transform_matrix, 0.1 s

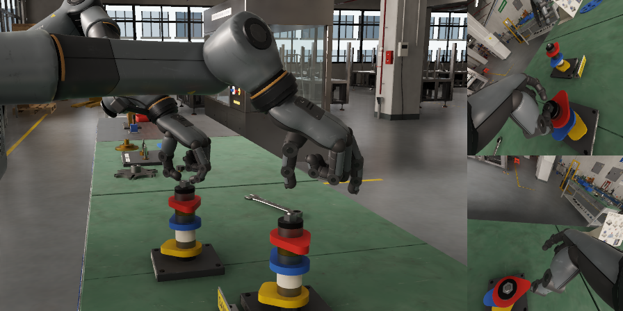R 600 -452 239, 13 22 -97, 77 -64 -4, 48, tips 17 2 123, 27 90 125, 6 43 75, -13 40 67. L 478 -129 173, 0 -1 -100, -74 68 -1, 12, tips 17 -27 108, 26 -66 109, 6 -44 75, -13 -40 67. Base. Camera 274 -1059 415, 30 93 -20, 95 -31 0
right matrix: 0.625 0.770 0.129 0.600 0.738 -0.637 0.224 -0.452 0.255 -0.045 -0.966 0.239; gripper: 0.048; thumb: 0.017 0.002 0.123; index: 0.027 0.090 0.125; middle: 0.006 0.043 0.075; ring: -0.013 0.040 0.067
left matrix: -0.676 -0.737 0.000 0.478 -0.737 0.675 -0.011 -0.129 0.008 -0.007 -1.000 0.173; gripper: 0.012; thumb: 0.017 -0.027 0.108; index: 0.026 -0.066 0.109; middle: 0.006 -0.044 0.075; ring: -0.013 -0.040 0.067
base: 0.000 0.000 0.000

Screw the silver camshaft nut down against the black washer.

right matrix: 0.625 0.769 0.130 0.600 0.737 -0.637 0.225 -0.453 0.255 -0.045 -0.966 0.239; thumb: 0.017 0.003 0.123; index: 0.028 0.090 0.125
left matrix: -0.301 -0.954 0.005 0.477 -0.954 0.301 -0.010 -0.129 0.008 -0.007 -1.000 0.173; index: 0.025 -0.067 0.109
